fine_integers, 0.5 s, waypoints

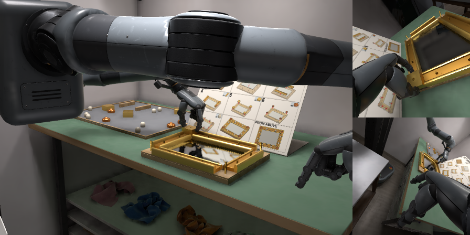R 456 -526 104, -1 1 -100, -10 100 1, 71, tips 17 -13 122, 29 105 124, 6 43 75, -13 40 67. L 590 110 55, -2 0 -100, -48 88 1, 24, tips 17 -19 124, 26 -73 125, 6 -45 64, -14 -43 57. Base. Camera -112 -860 393, 53 81 -25, 84 -55 1
45610,-52568,10354,1504,-31236,-120,7054,1697,-1276,12193,2897,10514,12380,560,4342,7514,-1308,3991,6668,59000,11012,5492,7680,-30247,-20,2400,1714,-1863,12360,2593,-7338,12496,560,-4487,6354,-1359,-4322,5667,0,0,0

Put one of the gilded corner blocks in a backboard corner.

45605,-52559,10361,1504,-31236,-120,6994,1708,-1253,12207,2878,10476,12376,560,4342,7504,-1306,3992,6659,59028,10972,4540,7685,-30250,-14,917,2085,-3955,11949,2390,-5305,11980,560,-4496,6355,-1351,-4331,5669,-3,2,1
